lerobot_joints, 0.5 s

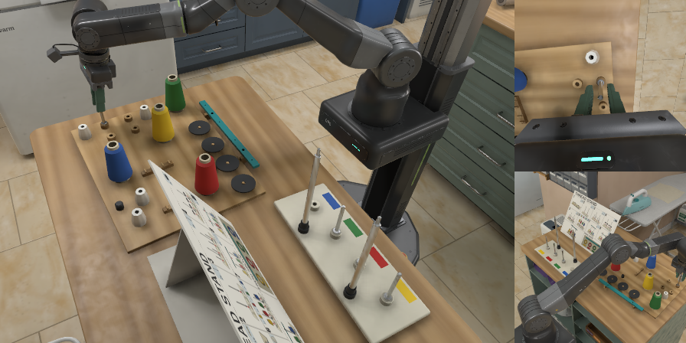R joints 19 68 27 3 77 -19, 770 -297 88, 15 0 -99, 0 -100 0, 24. Torso joints 464. Base. Camera 902 659 764, -38 -58 -72, -86 52 4
{"j1.pos": 18.6, "j2.pos": 67.8, "j3.pos": 26.8, "j4.pos": 2.9, "j5.pos": 77.3, "j6.pos": -19.3, "grip.pos": 22, "t1.pos": 463.5, "forward.pos": 0.0, "left.pos": 0.0, "turn_left.pos": 0.0}

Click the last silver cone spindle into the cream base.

{"j1.pos": 18.6, "j2.pos": 67.7, "j3.pos": 27.1, "j4.pos": 2.8, "j5.pos": 76.9, "j6.pos": -19.6, "grip.pos": 4, "t1.pos": 463.6, "forward.pos": -0.1, "left.pos": 0.2, "turn_left.pos": 0.0}
